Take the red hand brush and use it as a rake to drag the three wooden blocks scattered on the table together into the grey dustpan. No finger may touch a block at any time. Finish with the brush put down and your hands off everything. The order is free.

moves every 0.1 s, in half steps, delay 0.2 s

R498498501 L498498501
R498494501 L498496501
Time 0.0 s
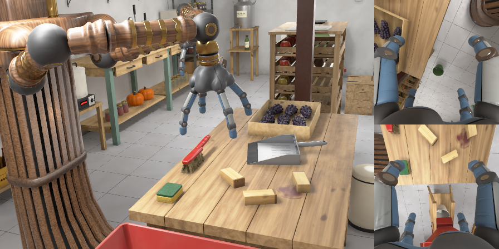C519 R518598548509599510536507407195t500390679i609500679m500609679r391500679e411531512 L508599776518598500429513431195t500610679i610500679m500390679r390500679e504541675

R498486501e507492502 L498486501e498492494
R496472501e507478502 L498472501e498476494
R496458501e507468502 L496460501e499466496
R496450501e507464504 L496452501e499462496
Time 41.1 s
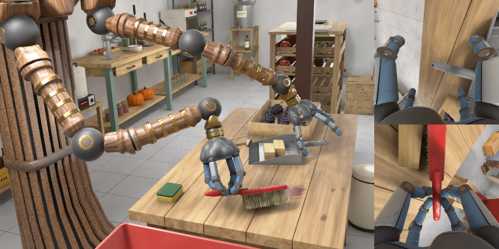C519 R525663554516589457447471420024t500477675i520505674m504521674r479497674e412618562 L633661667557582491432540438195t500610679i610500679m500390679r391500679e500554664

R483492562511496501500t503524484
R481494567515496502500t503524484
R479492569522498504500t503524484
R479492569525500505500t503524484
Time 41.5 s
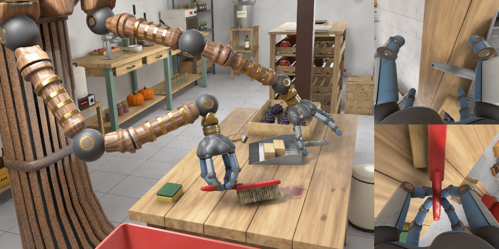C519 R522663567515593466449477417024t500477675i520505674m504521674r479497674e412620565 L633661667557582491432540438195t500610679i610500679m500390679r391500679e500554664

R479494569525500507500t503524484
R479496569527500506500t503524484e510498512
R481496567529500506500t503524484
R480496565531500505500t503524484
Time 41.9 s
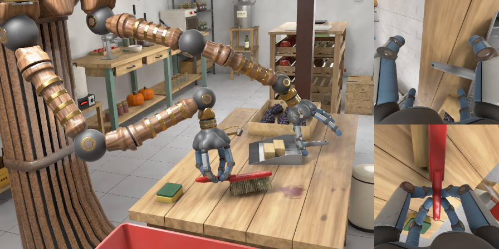C519 R517662583510598483450490414024t500477675i520505674m504521674r479497674e413621569 L633661667557582491432540438195t500610679i610500679m500390679r391500679e500554664

R480496565531500507500t503524484
R480496565531500507500t503524484
R481498567531500505500t503524484
R479500567529500506500t503524484
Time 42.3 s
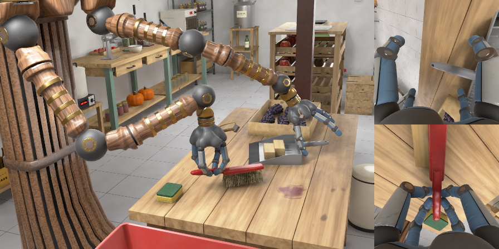C519 R513662598504600505450506414024t500477675i520505674m504521674r479497674e412622573 L633661667557582491432540438195t500610679i610500679m500390679r391500679e500554664

R479500567529500506500t503524484
R481500567527500506500t503524484
R479502569525498505500t503524484e500504513
R478504572524498503500t503524484
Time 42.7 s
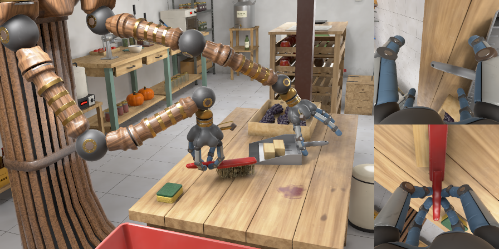C519 R509662614499597526449522417024t500477675i520505674m504521674r479497674e411625578 L633661667557582491432540438195t500610679i610500679m500390679r391500679e500554664

R478502572522500504500t503524484
R478500573520500502500t503524484
R478500573515498502500t503524484
R490498557499488498500t503524484
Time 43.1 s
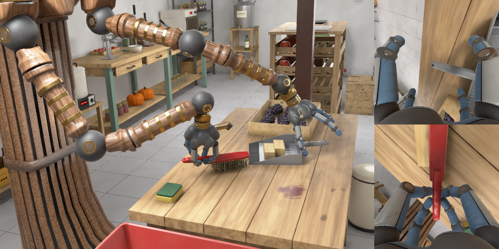C519 R505663628495592539448531420024t500477675i520505674m504521674r479497674e410626581 L633661667557582491432540438195t500610679i610500679m500390679r391500679e500554664

R503492539481476491500t503524484
R508488527468472485500t503524484
R505490524463472482500t503524484
R499490525460474479500t503524484e533480507
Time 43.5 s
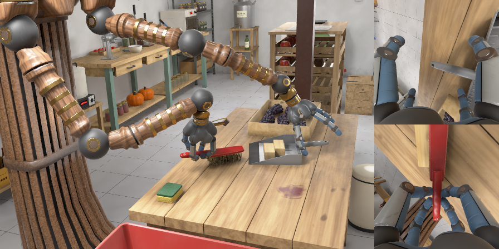C519 R503663641492592538456531415024t500477675i520505674m504521674r479497674e413625585 L633661667557582491432540438195t500610679i610500679m500390679r391500679e500554664

R497492524461474474500t503524484
R494496523462476472500t503524484
R492498523462476472500t503524484
R491500519463476469500t503524484
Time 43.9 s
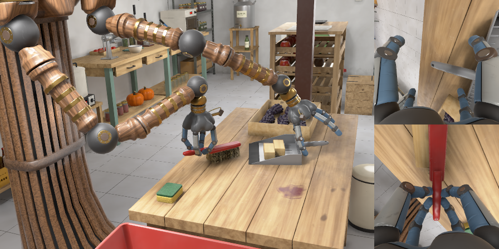C519 R505662646504600504480505402024t500477675i520505674m504521674r479497674e419622587 L633661667557582491432540438195t500610679i610500679m500390679r391500679e500554664

R490502516465476467500t503524484e496504499
R490506514467474466500t503524484
R493508511469472468500t503524484
R494510508474468468500t503524484
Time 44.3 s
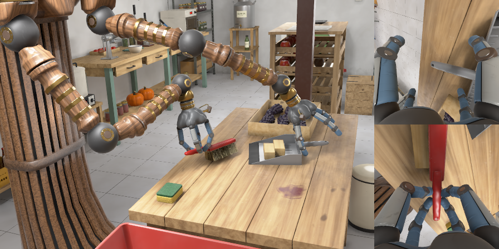C519 R504662649528594479497480402024t500477675i520505674m504521674r479497674e417623588 L633661667557582491432540438195t500610679i610500679m500390679r391500679e500554664

R497504505478468469500t503524484
R505478496488478481500t503524484e494498473
R513448488t503524484e521484479
R509434489501496498500t503524484e524482484
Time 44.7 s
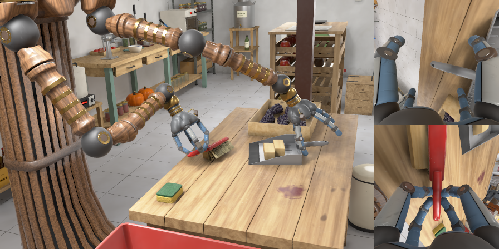C519 R505664651552580472511460409024t500477675i520505674m504521674r479497674e413625584 L633661667557582491432540438195t500610679i610500679m500390679r391500679e500554664

R493440498502490499500t503524484
R469458501501474498500t503524484
R447482504501460496500t503524484e452514446
R437498505499454496500t503524484e449508430
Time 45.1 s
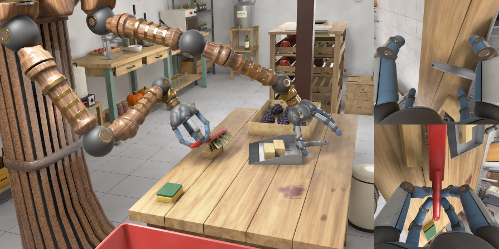C519 R506652649555579474516460410024t500477675i520505674m504521674r479497674e416623581 L633661667556582491432540438195t500610679i610500679m500390679r391500679e500554664

R440504503499454496500t503524484e462492417
R451514502501460498500t503524484e468488424
R463522501502468499500t503524484
R477518501502480499500t503524484
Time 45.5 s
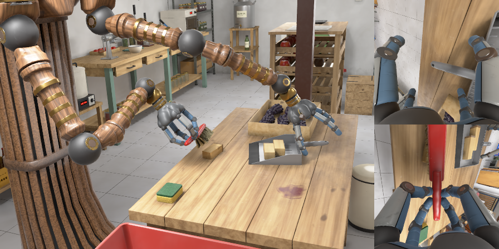C519 R494651651563577495545457422024t500477675i520505674m504521674r479497674e405623563 L633660667557582491432540438195t500610679i610500679m500390679r391500679e500554664

R490506501t503524484
Rt503524484
Rt503524484
Rt503524484
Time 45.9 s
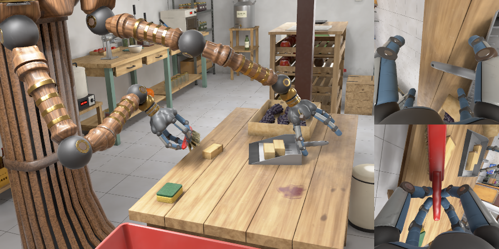C519 R490654652564577503554457428024t500477675i520505674m504521674r479497674e402623558 L633661667557582491432540438195t500610679i610500679m500390679r391500679e500554664

R498516501502500501500t503524484
R501540502t503524484
R515544502t503524484
R529534500t503524484e507496504
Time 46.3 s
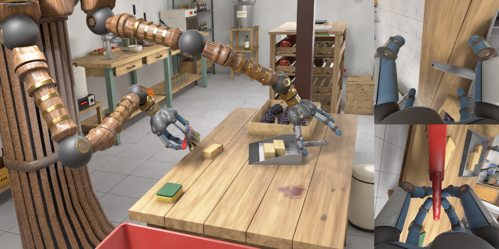C519 R490657652563578503555458428024t500477675i520505674m504521674r479497674e401623559 L633661667557582491432540438195t500610679i610500679m500390679r391500679e500554664

R549520498t503524484e522490504
R566506497503500497500t503524484e532488509
R573498499503506497500t503524484e539490524
R571496506501514498500t503524484e543492539
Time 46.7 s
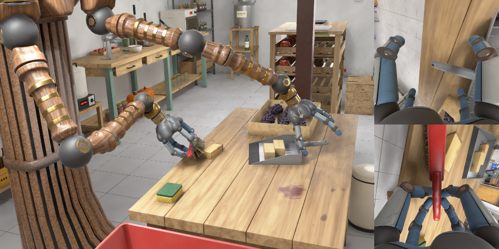C519 R499664652563578503555458428024t500477675i520505674m504521674r479497674e405622561 L633661667557582491432540438195t500610679i610500679m500390679r391500679e500554664

R573496505501512498500t503524484e547486538
R577494498501506498500t503524484e547478523
R579492491503504497500t503524484e546474515
R575492492503504497500t503524484e546474515
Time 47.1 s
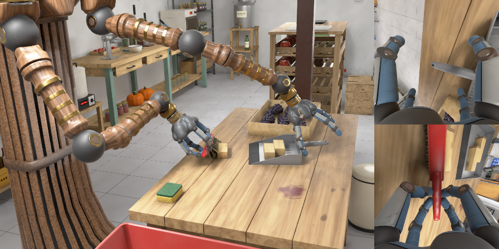C519 R515664653564577498549458424024t500477675i520505674m504521674r479497674e415619568 L633661667557582491432540438195t500610679i610500679m500390679r391500679e500554664

R570490491t503524484e544472514
R568488490t503524484e541470512
R568488490t503524484e541468512
R567492488t503524484e542470514
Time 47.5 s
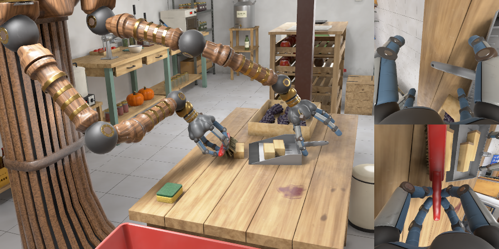C519 R532664651564577496547457422024t500477675i520505674m504521674r479497674e425613571 L633661667557582491432540438195t500610679i610500679m500390679r391500679e500554664

R571494485t503524484i475476482e541470517
R570496489t503524484e542468521 Lt500501499r499501500
R564494491t503524484
R555492489t503524484
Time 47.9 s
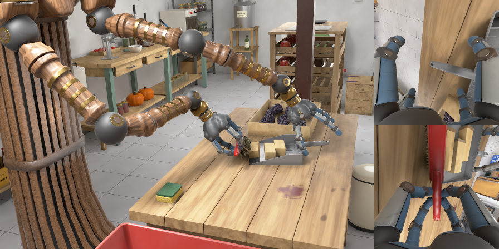C519 R546663649564577496547458423024t500477675i520505674m504521674r479497674e431608573 L633661667557582491432540438195t500609679i610500679m500390679r391499679e500554664

R543494491t503524484
R536494493t503524484 Lr499501499
R511476497t503524484
R485448500t503524484e510486484 Lt500501500
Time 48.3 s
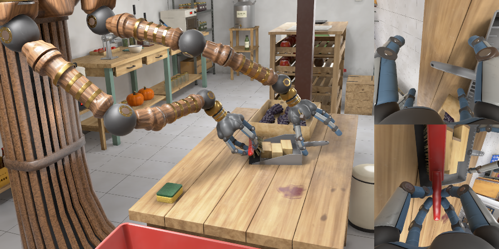C519 R560663647564577497547458423024t500477675i520505674m504521674r479497674e439602578 L633661667556582491432540438195t500609679i610500679m500390679r390500679e500554664

R476436484503496503500t503524484
R481440460503490511500t503524484 Lt500501500
R485456431503482522500t503524484 Lr499501500
R487474408503476530500t503524484
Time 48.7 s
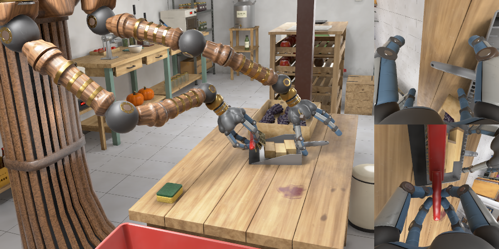C519 R558653645563578498549459423024t500477675i520505674m504521674r479497674e439599571 L633661667556582491432540438195t500610679i610500679m500390679r390500679e500554664

R487484395502472533500t503524484e506454436 Lt500499500
R485488396500470535500t503524484e515444447
R486490398498470536500t503524484
R487492402496470535500t503524484
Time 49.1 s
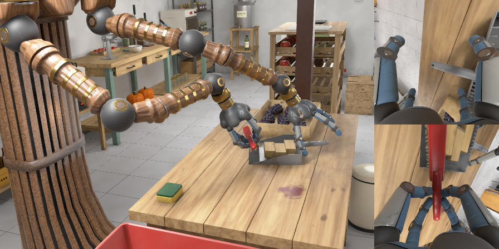C519 R555649626544589508570471434024t500477675i520505674m504521674r479497674e439590558 L633661667556582491432540438195t500610679i610500679m500390679r390500679e500554664

R486510406494472535500t503524484
R485532410493472533500t503524484
R489546430494478527500t503524484 Lr501500500
R491548457495486516500t503524484
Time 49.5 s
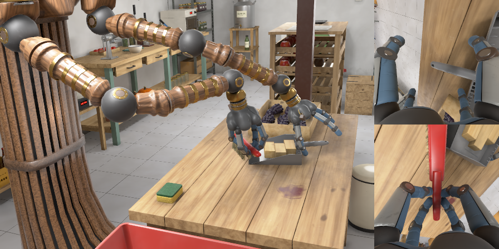C519 R552651605518598511587490453024t500477675i520505674m504521674r479497674e444581556 L633661667557582491432540438195t500609679i610500679m500390679r390501679e500553664

R494542479496494507500t503524484e519492528
R494534494t503524484
R498522499t503524484
R496518499t503524484
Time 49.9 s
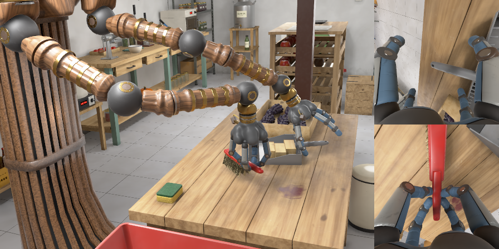C519 R551661597506599508592498461024t500477675i520505674m504521674r479497674e446580559 L633661667557582491432540438195t500609679i610500679m500390679r391501679e500553664

R498508499t503524484
Rt503523484
Rt503523484
Rt503523484
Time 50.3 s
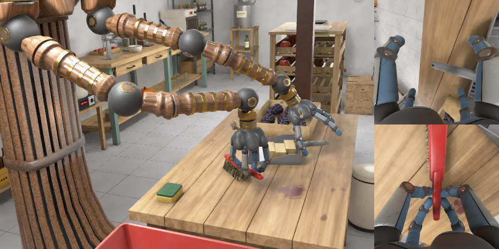C519 R551665597506599508592498461024t500477674i520505674m504521674r479497674e446581561 L633661667557582491432540438195t500609679i610500679m500390679r391501679e500553664

Rt503523484
Rt503523484
Rt503523484
R494496500t503523484
Rt503523484
Rt503523484
Rt503523484
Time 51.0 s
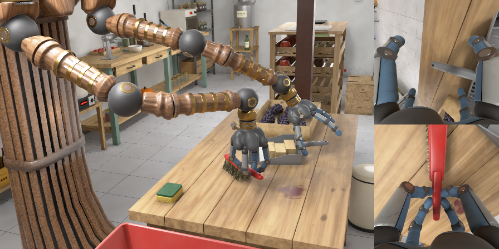C519 R550665597506599508592498461024t500477674i520505674m504521674r479497674e446581560 L633661667557582491432540438195t500609679i610500679m500390679r391501679e500553664

Rt503523484
Rt502516491i480489488m490481489r518515489
Rt500504498i496496498m496496498r505504498
Rt500499500i501500500m500501500r499500500 L494492502
R496494499t500498500i501499500m499501500
R496492499t500498500i501498500m499501500r498501500 L496492499
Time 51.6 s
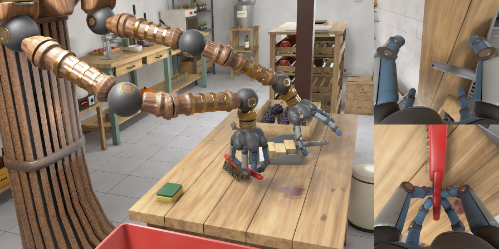C519 R550665597506599508592498461026t500476675i521506674m505522674r479496674e446581560 L633661667557582491432540438195t500609679i610500679m500390679r391501679e500553664

R498492499t500498500i502498500m498502500r497501500 L496492499
R498490499t500491501i511497501m497511501r489503501 L496490501
R496486499t500481502i522495502m496522503r478504503 L498484501
R496480499t500477502i527495503m496525503r474504503 L500478500
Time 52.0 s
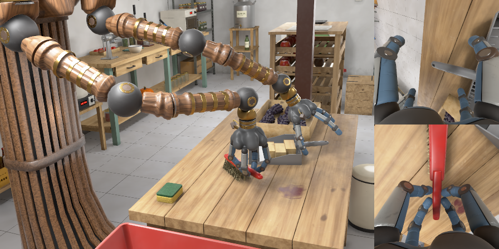C519 R550664597506599509592498461032t500472675i524505675m504524675r476496675e446581560 L633660667557582491432540438195t500609679i610500679m500390679r391501679e500553664

R495474497t500478502i524497503m498524503r476502503 L500470500
R494464495t500481502i520499502m499520502r480501502 L502462499
R494454495t500482501i518500501m500519501r482500501 L506452498
R493448496499500498500t500482500i519500500m500519500r482500500e504480484 L504446501e506480506
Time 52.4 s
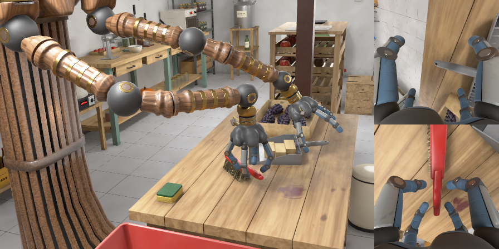C519 R550660597506599509592498461079t500449678i549500678m500548678r451500678e446580558 L634656667557582491432540438195t500609679i610500679m500390679r391501679e500551663

R485444498497502489500t500487500i515500500m500515500r485500500 L499440502e504468499
R476440497496502478500t500493500 L489434503
R464436498496502472500 L470430505500502500500
R454436499497502470500 L456430507498502501500
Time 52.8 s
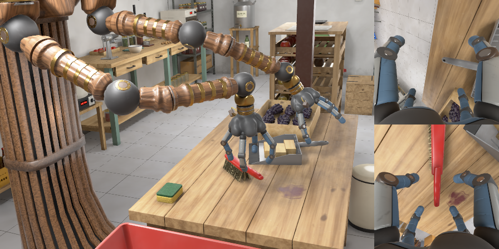C519 R548648596512599507591491460126t500426679i572500679m500572679r428500679e441578548 L636644667557582491432540438195t500609679i610500679m500390679r391501679e500540659

R444438502496502468500 L447434510
R442442503495502468500e438526448 L441440512498502501500e478432469
R445450506496502472500e445522458 L443450511e480438477
R454460506497502478500e456518472 L453460510
